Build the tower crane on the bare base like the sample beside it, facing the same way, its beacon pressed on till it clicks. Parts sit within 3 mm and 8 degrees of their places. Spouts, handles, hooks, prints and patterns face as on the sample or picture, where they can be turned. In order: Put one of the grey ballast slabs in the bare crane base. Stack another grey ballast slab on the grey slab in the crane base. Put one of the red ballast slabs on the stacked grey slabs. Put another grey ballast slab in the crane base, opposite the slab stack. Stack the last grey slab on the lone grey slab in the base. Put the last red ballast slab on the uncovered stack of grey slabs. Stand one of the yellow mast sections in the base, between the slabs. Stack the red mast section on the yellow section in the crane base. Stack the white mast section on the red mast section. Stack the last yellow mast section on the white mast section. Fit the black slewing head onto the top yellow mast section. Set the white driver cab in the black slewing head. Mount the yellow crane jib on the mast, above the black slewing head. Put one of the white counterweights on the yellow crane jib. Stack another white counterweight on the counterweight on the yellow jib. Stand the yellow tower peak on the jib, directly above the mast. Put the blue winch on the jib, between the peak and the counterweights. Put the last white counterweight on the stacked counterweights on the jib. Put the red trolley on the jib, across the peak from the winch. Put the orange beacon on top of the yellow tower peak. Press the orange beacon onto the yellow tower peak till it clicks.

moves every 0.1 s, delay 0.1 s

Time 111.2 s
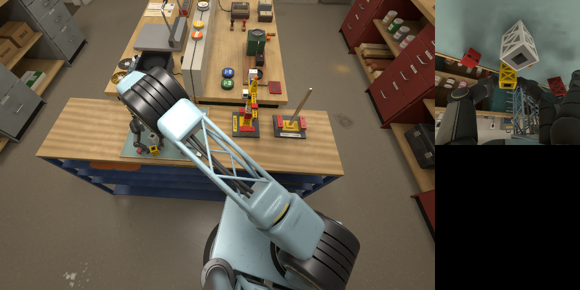C561 R418709360518585451593501537032t500471676i530625657m500526678r470625657e465582321

Rt500501500m500501500
Rt500504499i500498502m500492498r500499501
R501499500t500509497i500493506m500484494r500495504
R502493500t500514495m500477491r500491507
R504485500i500492506m500479492
R516477502t500515495i500492506m500479492r500492506
R530471503i500492506r500492506
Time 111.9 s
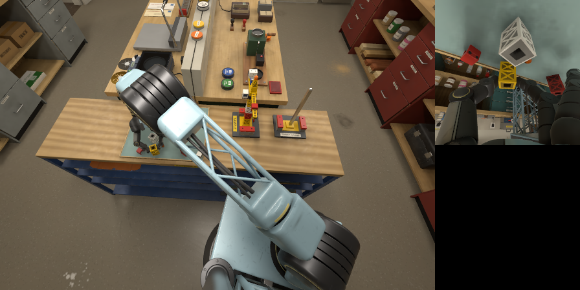C561 R420705360518585451593501537028t500473675i530617664m500524677r470616664e467577320

R543464505i500492505r500492505
R552461505i500492505r500492505
R557460505i500492505r500492505
R559460505i500492505r500492505
R559461505i500492504r500492505e528463491
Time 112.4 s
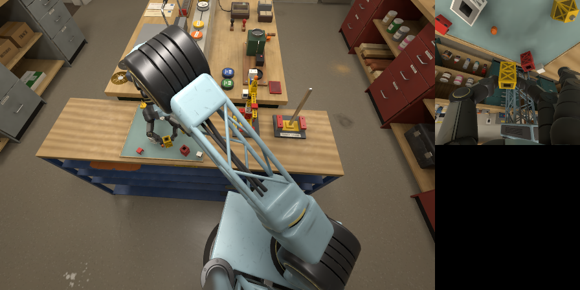C561 R446685363518586451593502537028t500473675i530605671m500524677r470605671e482553317

R559462505
R558462505
R558461505i500496502r500499500
R559461504
R558461503
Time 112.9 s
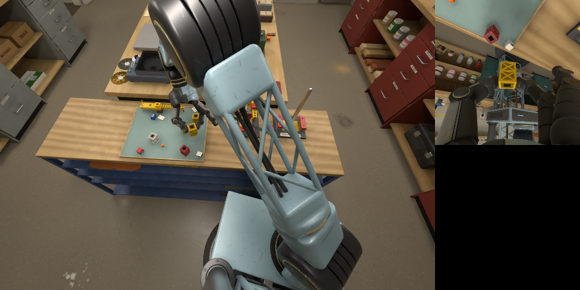C561 R477665366517586451593502537028t500473675i530597675m500524677r470598675e500534311

R557460504r500498501
R557459504
R557459503
R558461505499499499500
R560466509499494499500
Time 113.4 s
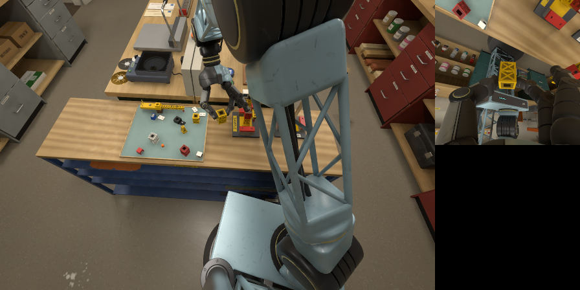C561 R505645367518586452593502537028t500473675i530595677m500524677r470596676e515523305

R562473514499487499500
R563482518500479499500
R563489522500473498500
R563493524500470498500
R563496525500470499500e512496498
